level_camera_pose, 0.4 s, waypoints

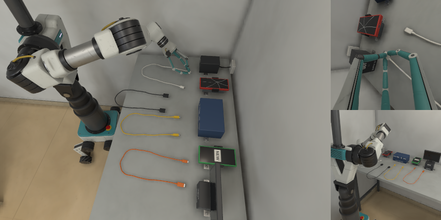R 107 738 737, 65 71 -29, -64 71 29, 6, tips 0 -3 198, 12 4 199, -12 4 198. Base. Camera 781, -3 84 53, 100 3 0
R527685434565571471436571529006t500500500i500500500m500500500 B500500500

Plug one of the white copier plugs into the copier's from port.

R519680397570569481433572518000t500502499i486497495m513497495
